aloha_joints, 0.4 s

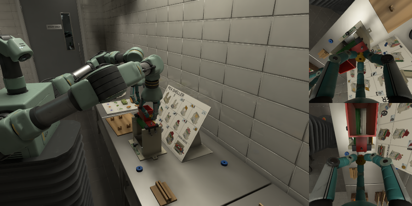R joints 116 6 -106 70 -86 97 -133, 540 39 235, -1 14 -99, 96 -29 -5, 20, tips 0 -18 146, 16 9 147, -15 9 147. L joints 115 43 -97 97 -103 110 118, 500 210 242, 3 -14 -99, -15 98 -14, 19, tips 0 17 146, 15 -9 146, -16 -9 146. Torso joints 391. Base. Camera 429 -771 618, 14 92 -37, 99 -16 -2
[2.004, 0.755, -1.694, 1.696, -1.804, 1.914, 2.052, 0.14, 0.000, 0.017, 0.146, 0.015, -0.009, 0.146, -0.016, -0.009, 0.146, 2.029, 0.099, -1.854, 1.222, -1.501, 1.687, -2.319, 0.14, 0.000, -0.018, 0.146, 0.016, 0.009, 0.147, -0.015, 0.009, 0.147, 0.391, 0.000, 0.000, 0.000]

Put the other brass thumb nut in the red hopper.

[1.947, 0.780, -1.683, 1.744, -1.831, 1.860, 2.173, 0.03, 0.000, 0.008, 0.142, 0.004, -0.002, 0.140, -0.004, -0.002, 0.140, 1.984, 0.037, -1.855, 1.140, -1.488, 1.701, -2.400, 0.04, 0.000, -0.008, 0.142, 0.001, 0.001, 0.139, -0.001, 0.002, 0.140, 0.391, 0.000, 0.000, 0.000]
